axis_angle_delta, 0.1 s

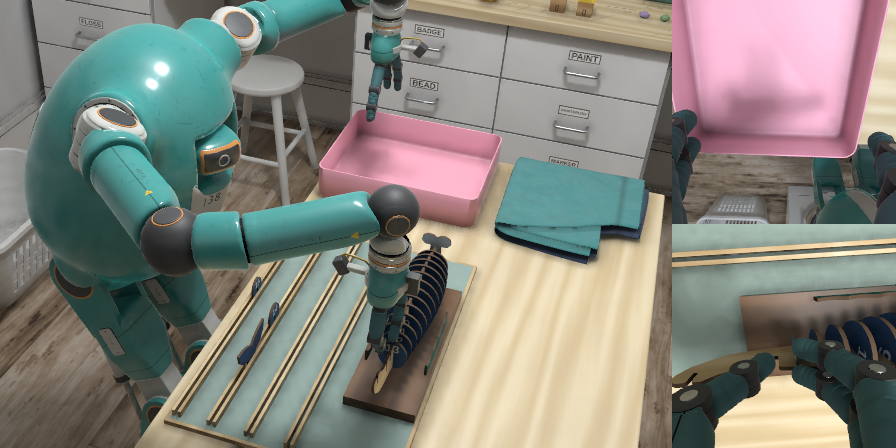R 572 -335 122, 0 5 -100, 0 100 5, 12, tips 0 -15 145, 12 14 146, -12 13 146. L 372 287 188, 0 0 -100, 0 -100 0, 126, tips 0 75 145, 12 -74 147, -12 -74 147. Base. Camera 830 -1384 1062, -25 78 -57, 94 33 4

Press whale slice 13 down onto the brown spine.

right position: -1.3 0.5 1.2; rotation: -0.09 0.11 -0.99 5.9; gripper: 1.4; thumb: 0.0 0.0 0.0; index: 0.0 0.0 0.0; middle: 0.0 0.5 0.2
left position: 0.0 0.0 0.1
base: 0.0 0.0 0.0
